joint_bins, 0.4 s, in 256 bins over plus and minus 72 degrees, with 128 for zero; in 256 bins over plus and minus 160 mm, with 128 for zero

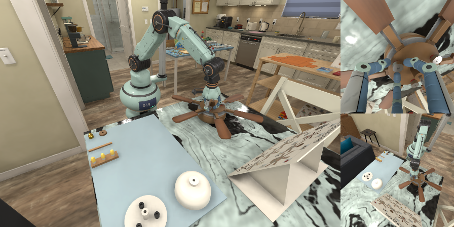R joints -16 34 84 11 58 -105, 509 203 103, -10 18 -98, -41 89 21, 34, tips 0 -25 146, 21 13 146, -22 12 147. Torso joints 282. Base. Camera 1032 -368 574, -71 42 -57, 51 86 0

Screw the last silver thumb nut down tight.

126 127 129 124 126 48 60 128 128 128 128 128 128 128 128 128 128 128 128 128
